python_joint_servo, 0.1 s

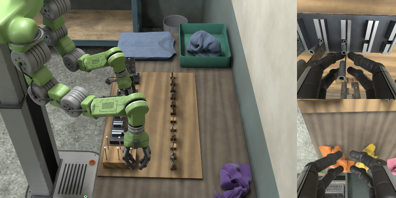R joints 28 9 73 37 43 -144 23, 508 -489 218, 0 -26 -97, 100 1 0, 13, tips 18 -15 146, 18 14 147, -18 15 147, -18 -14 147. L joints -33 -15 49 89 116 142 64, 441 -2 112, 24 -1 -97, 0 100 -1, 5, tips 18 10 146, 18 -11 146, -18 -9 146, -18 9 146. Torso joints 757. Base. Camera 611 -1375 1369, -4 73 -68, 100 5 -2
right.servo_j([0.487, 0.150, 1.277, 0.642, 0.746, -2.510, 0.395])
right.gripper.move(0.013)
right.move_thumb(0.018, -0.015, 0.146)
right.move_index(0.018, 0.014, 0.147)
right.move_middle(-0.018, 0.015, 0.147)
right.move_ring(-0.018, -0.014, 0.147)
left.servo_j([-0.581, -0.267, 0.862, 1.545, 2.033, 2.487, 1.120])
left.gripper.move(0.005)
left.move_thumb(0.018, 0.010, 0.146)
left.move_index(0.018, -0.011, 0.146)
left.move_middle(-0.018, -0.009, 0.146)
left.move_ring(-0.018, 0.009, 0.146)
torso.move(0.757)
base.move(0.000, 0.000, 0.000)

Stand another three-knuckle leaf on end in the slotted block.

right.move_thumb(0.018, -0.014, 0.146)
right.move_middle(-0.018, 0.014, 0.147)
left.gripper.move(0.013)
left.move_thumb(0.018, 0.013, 0.146)
left.move_index(0.018, -0.015, 0.146)
left.move_middle(-0.018, -0.013, 0.146)
left.move_ring(-0.018, 0.013, 0.146)
